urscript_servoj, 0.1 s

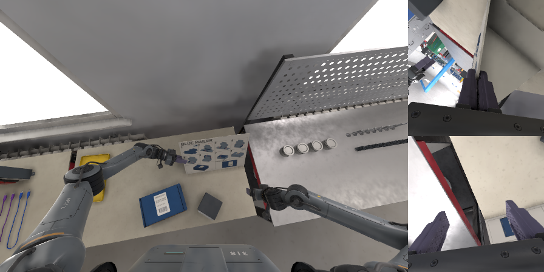R joints 10 71 -70 124 -33 -49 110, 205 -298 180, 14 0 -99, 1 100 0, 94. L joints 42 33 -95 55 -30 48 46, 385 123 127, -15 -88 -46, 86 11 -50, 7. Torso joints 746. Base. Head 0 69. Camera 216 0 1003, 36 0 -93, 0 -100 0
servoj([0.1660, 1.2366, -1.2211, 2.1607, -0.5716, -0.8635, 1.9130]) # right
rq_move(0) # right
servoj([0.7363, 0.5748, -1.6644, 0.9608, -0.5263, 0.8376, 0.7952]) # left
rq_move(236) # left
set_torso([0.746])
set_base([0.000, 0.000, 0.0000])
set_head([-0.0003, 1.2003])

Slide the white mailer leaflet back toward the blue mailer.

servoj([0.1657, 1.2363, -1.2214, 2.1612, -0.5717, -0.8643, 1.9134]) # right
servoj([0.7384, 0.5768, -1.6699, 0.9558, -0.5300, 0.8434, 0.7910]) # left
rq_move(255) # left
set_base([0.000, 0.000, -0.0001])
